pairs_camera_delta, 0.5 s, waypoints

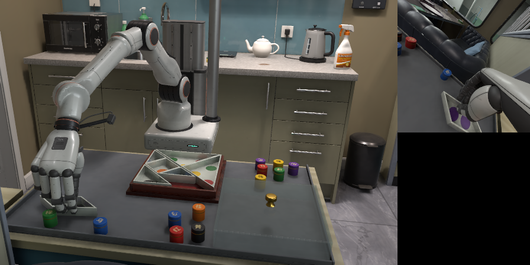R -340 189 995, -2 95 31, -1 31 -95, 5, tips 21 53 177, 34 80 178, 9 80 178, -14 57 94, -30 55 84. Base. Camera 1363, 2 -93 -36

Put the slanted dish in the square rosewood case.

position x=+0 y=+3 z=+1 rotation rx=-0.1 ry=+0.7 rz=+0.0 grip=-5 thumb thumb_x=+2 thumb_y=+22 thumb_z=-8 index index_x=-2 index_y=-12 index_z=-4 middle middle_x=-1 middle_y=-11 middle_z=-4 ring ring_x=+0 ring_y=+0 ring_z=-4 little little_x=+0 little_y=+1 little_z=-3 | base forward=+0 left=+0 turn_left=+0.0
